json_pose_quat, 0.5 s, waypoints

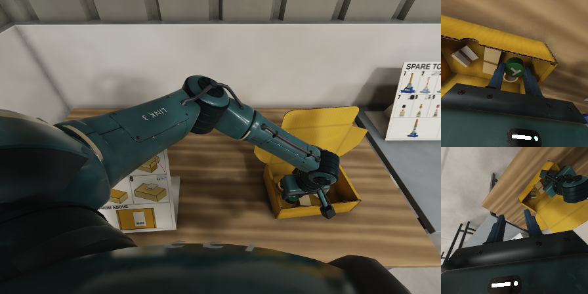R 414 -196 346, 25 12 -96, 2 99 13, 40. L 493 32 60, 18 15 -97, -63 78 1, 38. Base. Head 32 48. Camera 96 42 643, 57 36 -74, 53 -85 0
{"right": {"position": [0.414, -0.196, 0.346], "rotation": [0.128, 0.018, 0.990, 0.064], "gripper": 0.040}, "left": {"position": [0.493, 0.032, 0.060], "rotation": [0.109, -0.329, 0.937, 0.044], "gripper": 0.038}, "base": [0.000, 0.000, 0.000], "head": [0.559, 0.836]}

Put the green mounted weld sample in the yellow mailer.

{"left": {"position": [0.493, 0.033, 0.025], "rotation": [0.111, -0.329, 0.937, 0.041], "gripper": 0.000}, "head": [0.557, 0.836]}
